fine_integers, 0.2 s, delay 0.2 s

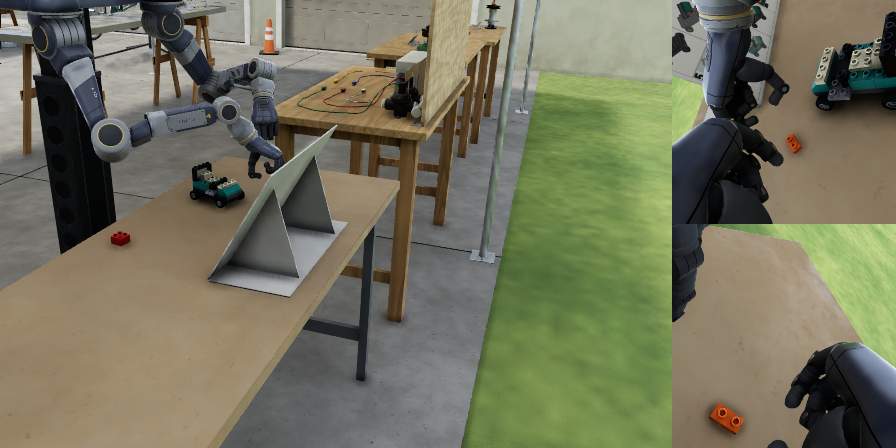R 539 41 62, -1 0 -100, 76 65 -1, 17, tips 17 24 107, 17 67 108, 6 43 74, -10 40 66, -22 39 59. L 443 170 112, 0 0 -100, -54 84 0, 55, tips 15 1 125, 15 -94 126, 6 -44 74, -10 -40 66, -21 -39 60. Base. Camera 1378 -1465 684, -35 85 -40, 92 40 4
53929,4129,6197,-13198,-28438,97,1651,1681,2369,10661,1721,6716,10766,636,4325,7420,-1006,3993,6599,-2167,3933,5919,44266,17024,11214,8854,-30131,17,5457,1480,82,12457,1526,-9392,12553,615,-4359,7418,-969,-4040,6608,-2141,-3903,5971,0,0,0

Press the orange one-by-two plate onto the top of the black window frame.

54315,4258,4494,-13551,-28394,97,810,1785,3267,10390,1860,6011,10469,638,4324,7186,-1006,4009,6367,-2056,3934,5806,44243,17025,11223,8853,-30132,15,5499,1487,71,12460,1520,-9486,12549,616,-4361,7430,-967,-4006,6561,-2073,-3946,5931,-1,3,3
